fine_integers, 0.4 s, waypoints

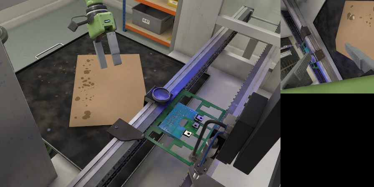R 526 126 202, 57 -32 -76, -72 24 -65, 104. Camera 918 -303 662, -37 59 -71, 81 58 6
52605,12599,20186,-15171,22158,-9011,10400

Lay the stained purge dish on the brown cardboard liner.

59080,10247,21487,-20324,16584,-11953,10400
